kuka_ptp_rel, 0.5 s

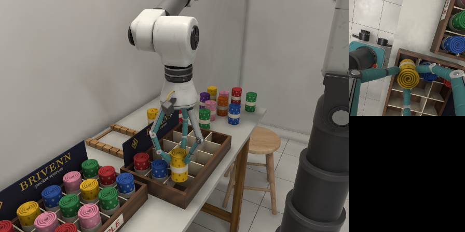R joints 87 -2 -110 96 -96 71 -66, 317 164 132, 0 0 -100, 97 -25 0, 38, tips 0 -23 198, 23 13 199, -23 14 199. Torso joints 487. Base. Camera 28 640 531, 48 -75 -46, -85 -53 -2

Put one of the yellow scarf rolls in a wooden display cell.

PTP_REL {A1 -0.52, A2 -0.40, A3 -0.65, A4 -0.41, A5 -0.78, A6 -0.25, A7 0.37}
GRIP(23.2)
